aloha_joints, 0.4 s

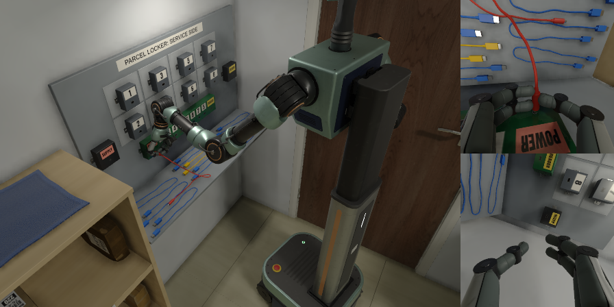R joints -27 19 132 4 -24 -7, 494 -251 1092, 97 13 -18, 12 37 92, 26, tips 0 -22 145, 12 21 147, -12 21 147. L joints 33 18 73 2 -99 -87, 596 427 975, 10 24 -97, -21 95 22, 5, tips 0 10 128, 12 -12 130, -12 -13 130. Torso joints 828. Base. Camera -457 916 1849, 59 -51 -62, -68 -73 -5
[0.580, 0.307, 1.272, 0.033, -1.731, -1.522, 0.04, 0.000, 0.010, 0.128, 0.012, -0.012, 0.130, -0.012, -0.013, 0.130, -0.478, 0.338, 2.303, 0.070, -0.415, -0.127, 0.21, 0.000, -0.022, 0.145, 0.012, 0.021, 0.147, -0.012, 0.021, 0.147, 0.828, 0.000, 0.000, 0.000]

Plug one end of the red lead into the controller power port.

[0.605, 0.302, 1.230, 0.025, -1.711, -1.528, 0.00, 0.000, -0.008, 0.114, 0.012, 0.004, 0.120, -0.012, 0.004, 0.120, -0.473, 0.333, 2.300, 0.078, -0.419, -0.138, 0.21, 0.000, -0.023, 0.145, 0.012, 0.021, 0.147, -0.012, 0.021, 0.147, 0.828, 0.000, 0.000, 0.000]
